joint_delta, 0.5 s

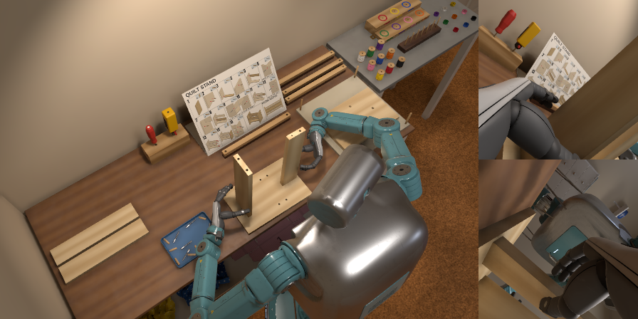R joints 64 41 -81 65 -22 100 -23, 413 -138 944, 1 100 0, -100 1 0, 38, tips 15 20 124, 21 73 126, 4 73 126. L joints 8 55 -35 109 -7 22 139, 417 142 946, -2 -100 0, -100 2 0, 96, tips 15 12 123, 21 -105 124, 5 -106 125. Torso joints 305. Base. Camera -171 504 2397, 43 -27 -86, -56 -83 -2

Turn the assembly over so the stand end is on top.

R507479483515508462504500t500500500i500500500m500500500 L518480476509491469497500t500500500i500499500m500500500
